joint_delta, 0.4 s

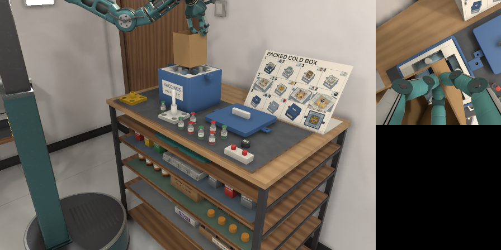R joints 32 53 71 50 -89 119, 661 -224 1223, 36 6 -93, -70 -64 -31, 0, tips 0 -5 152, 9 5 152, -6 3 151. Torso joints 839. Base. Camera -172 -1360 1438, 50 75 -44, 83 -56 0

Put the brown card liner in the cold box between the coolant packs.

R501491498501504491545t500532475i463478463m535480464 B500500500
